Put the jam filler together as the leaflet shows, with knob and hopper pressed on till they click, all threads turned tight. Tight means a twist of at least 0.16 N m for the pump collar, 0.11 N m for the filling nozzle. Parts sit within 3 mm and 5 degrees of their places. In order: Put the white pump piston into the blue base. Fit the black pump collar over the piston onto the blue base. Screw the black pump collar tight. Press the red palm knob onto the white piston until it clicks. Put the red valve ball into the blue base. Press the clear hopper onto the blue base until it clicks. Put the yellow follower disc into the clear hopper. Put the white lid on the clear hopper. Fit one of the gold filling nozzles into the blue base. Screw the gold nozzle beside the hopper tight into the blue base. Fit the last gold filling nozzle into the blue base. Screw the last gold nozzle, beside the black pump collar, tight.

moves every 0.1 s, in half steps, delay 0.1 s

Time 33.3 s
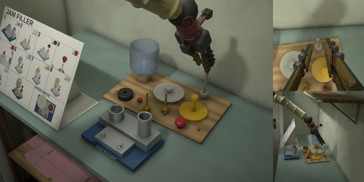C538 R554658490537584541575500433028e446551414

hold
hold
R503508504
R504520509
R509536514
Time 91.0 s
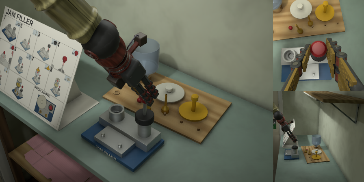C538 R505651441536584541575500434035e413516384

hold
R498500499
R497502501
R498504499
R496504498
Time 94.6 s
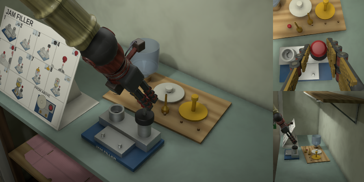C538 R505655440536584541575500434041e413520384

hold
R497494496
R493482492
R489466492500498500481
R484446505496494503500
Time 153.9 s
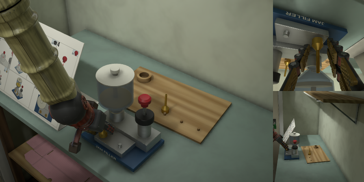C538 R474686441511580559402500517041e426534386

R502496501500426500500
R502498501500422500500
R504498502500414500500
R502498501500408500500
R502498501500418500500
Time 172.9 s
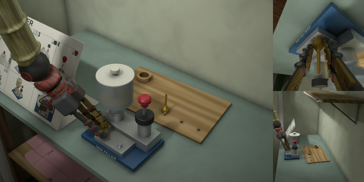C538 R473687442559581495508501600024e406532418

hold
hold
hold
hold
hold
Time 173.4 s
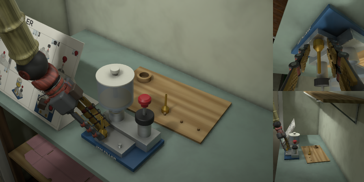C538 R472686442559580496507500600041e405532418

R503498499502498501500
R502496496502478501500
R500496496501456498500
R497496492501448498500
R497496494500446500500
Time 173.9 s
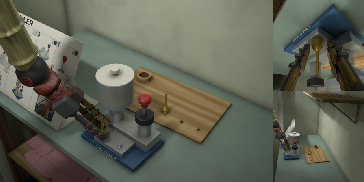C538 R472687442559580511482499598041e405532409

R500496496502446501500
R500498496502446501500
R500498496500448500500
R500496496501450498500
R500496496503450499500
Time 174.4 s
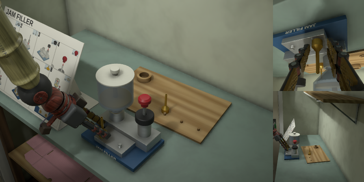C538 R473686442547580537438500579041e405534393

R501498498502446501500
R501498498500438500500
R501496498500432500500
R501496498502428501500
R501496498502426501500
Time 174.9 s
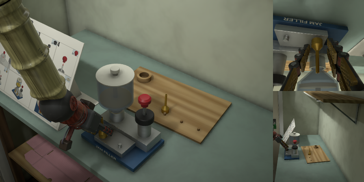C538 R474686442519580557405500532041e424533388

R501496498502424501495
R500496500502424501500
R500496500502426501500
R502496501501420498500
R501496503501412498500
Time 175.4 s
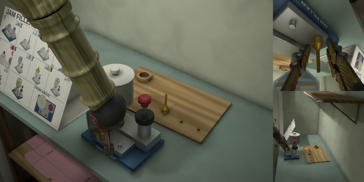C538 R474686441478580556407500463036e441539387

R501498503500416500500
R499498502500430500500
R499496502500454500500
R497496501500480500500
Re529490518
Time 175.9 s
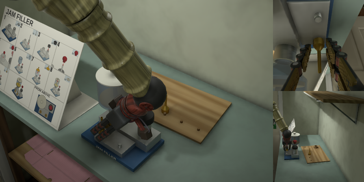C538 R475687442452580537438499422036e446547393

Re528488515
Re529488513
Re528488515
hold
hold
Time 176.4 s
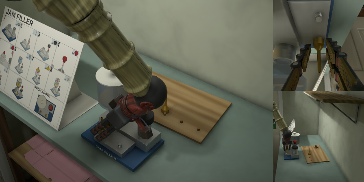C538 R475687442452580537438500422036e446548393

R496496498501500498483
hold
R496496498500500500500
R497496501
hold
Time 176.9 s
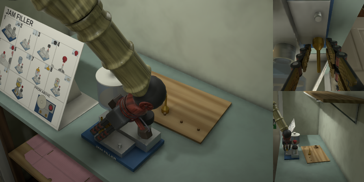C538 R475686442453580538438500422033e446547393

hold
hold
hold
hold
hold
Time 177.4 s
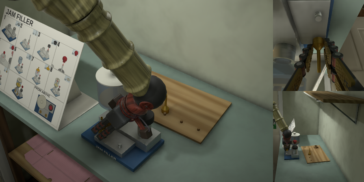C538 R474686442452580537438500422025e446547393

R498496499500506500500
R498496499500526500500
R496496498500550500500
R496496500500572500500
R494496499499584502500
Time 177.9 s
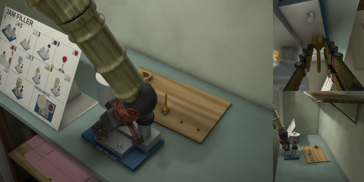C538 R474686441469579552415501447025e443541388

R494496499498586504500
R493496501495582504500
R491496500495576504500
R491496500498572504500
R491498500500568504500
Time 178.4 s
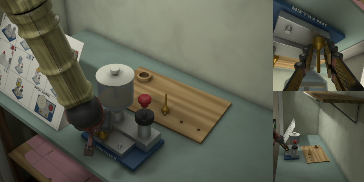C538 R474686442514579559402502521025e429533387

R489498499500564504500
R489498499499560506500
R489498499501556507500
R489498499502550505500
R489498499503546504500
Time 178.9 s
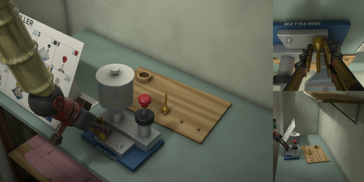C538 R474686442543579543429501570024e412533393

R489498499503542504500
R488498501502540505500
R490498502502544505500
R490498502503548504500
R490498502504550502500
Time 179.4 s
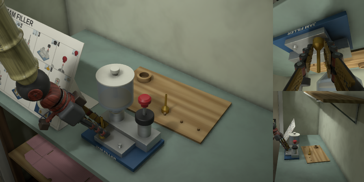C538 R473686442556580521465501594024e405533403

R490496502504550502500
R492496503504552502500
R492496503504550502517
R490498502504532500500
hold
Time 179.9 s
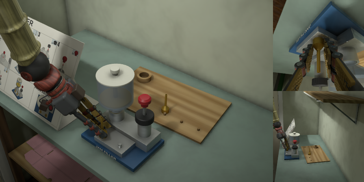C538 R473686442560580495508501600024e406532418

hold
hold
hold
hold
hold
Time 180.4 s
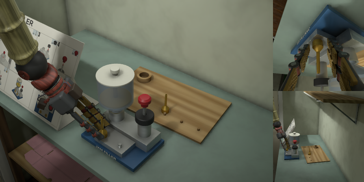C538 R472687443560580496508499600041e405532418

R502496496500496500500
R500494496500476500500
R500496496500454500500
R498496495500446500500
R498496495503444499500
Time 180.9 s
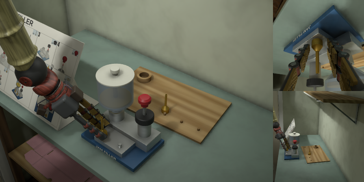C538 R472686443559580512481500598041e405532409

R500498496503442499500
R500498496500444500500
R500496496500446500500
R500496496500446500500
R500498496500446500500
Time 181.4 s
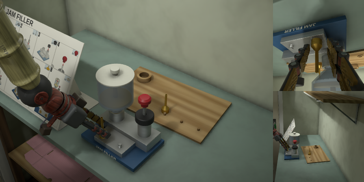C538 R472686442546580539435500576041e407534393

R504496497502440501500
R502496496502434501500
R502496496502432501500
R501496498502428501500
R501496498502424501495
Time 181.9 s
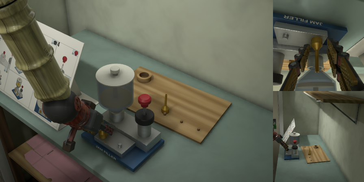C538 R473686442516580558403500526041e426533388

R501496498500424500500
R501498498500426500500
R502496501502424501500
R501496503502416501500
R502496501500412500500
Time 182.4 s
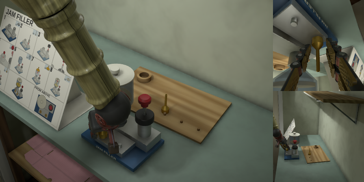C538 R474686442473580554410500456036e442539388

R502498501498422499500
R500498500500440500500
R496496503501468498500
R496496500501490498500
Re530494516
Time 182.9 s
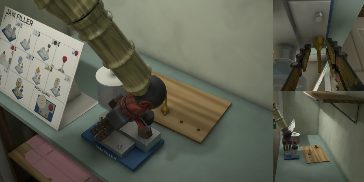C538 R475686442453580537438500421036e446546393

hold
hold
R499498502500500500483
R499496502
hold
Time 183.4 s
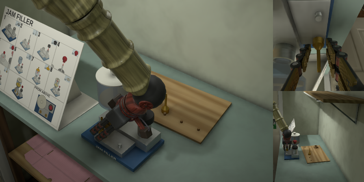C538 R475686442453580537438500421036e446547394

hold
hold
hold
hold
R498496499500500500493
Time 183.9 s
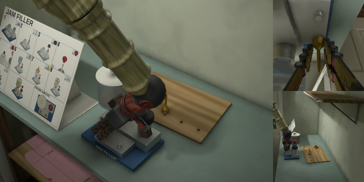C538 R474686442453580537438500421025e446547394

R498496499500500500504
R498496499500516500500
R496496498500538500500
R496496500500562500500
R493496501499580502500
R493496501499588502500
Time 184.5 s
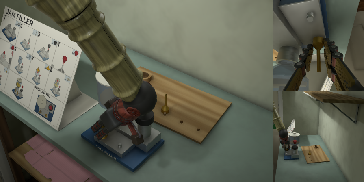C538 R474686441469580552415501447025e442539388

R493496501498584504500
R492496503497580505500
R492496503497574505500
R490496502499568506500
R490498502499564506500
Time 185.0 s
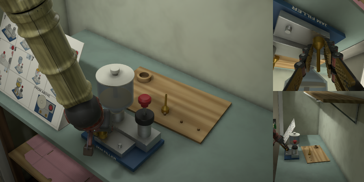C538 R474686442514580559402502521025e428532388

R490498502500560504500
R490498502500558504500
R490498502502554505500
R490498502502548505500
R490498502503544504500
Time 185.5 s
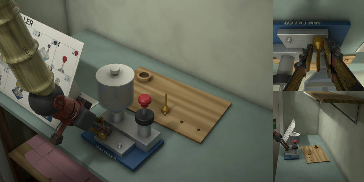C538 R474686442541580544425502566025e413532393

R489498503503542504500
R489498503504542505500
R489498503504546505500
R491498504503550504500
R491498504503550504500
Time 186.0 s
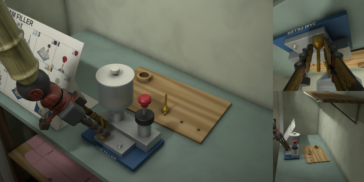C538 R474686442556580521464501593025e405532406

R493498505504552502500
R493498505504554500500
R493498505504542500516
hold
R494498503506502501500
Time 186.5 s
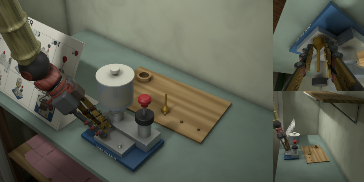C538 R473686442560580494508502600025e406532419

hold
hold
hold
hold
hold
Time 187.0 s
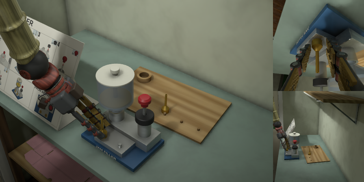C538 R472686443559580496507500600041e406532418

R502496496500488500500
R500496496500466500500
R498496495500450500500
R497496492502444501500
R499496493503444499500
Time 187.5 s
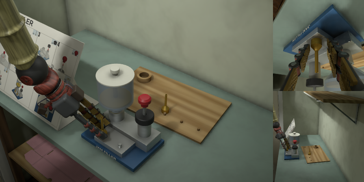C538 R473686443559580508486500599041e406532412

R500498496501444498500
R499498497500446500500
R502498496500446500500
R502498496502446501500
R500498496502444501500
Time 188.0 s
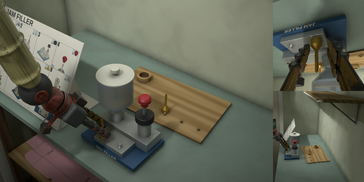C538 R473686442546580538436500577041e408533393

R502496496502438501500
R501496498502434501500
R501496498502430501500
R501496498503426499500
R501496498503424499495
